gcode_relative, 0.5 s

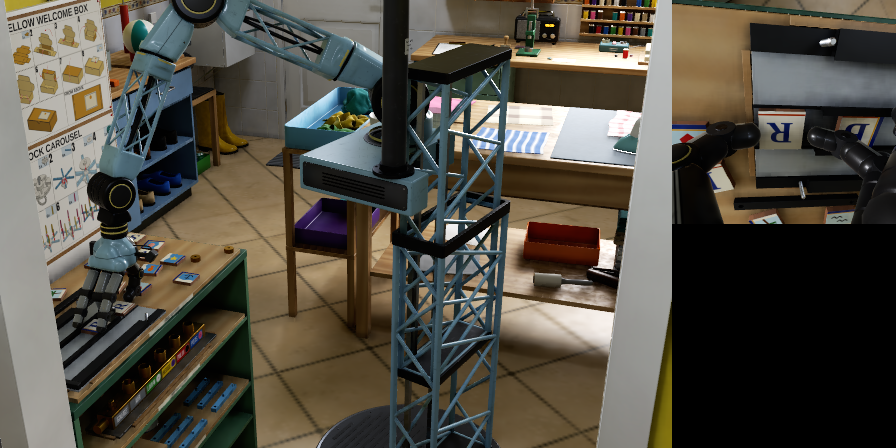R 457 554 29, -2 7 -100, -29 95 7, 49, tips 0 -37 158, 30 118 162, 0 35 161, -30 118 163. Base. Camera -979 1642 978, 55 -74 -40, -80 -59 -1

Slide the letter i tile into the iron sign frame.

G91 G1 X-19.4 Y66.4 Z2.1 A2.3 B0.8 C-0.2 S49.2
M100 (index) 0.0 4.2 -3.1
M100 (ring) 0.0 3.7 -3.7
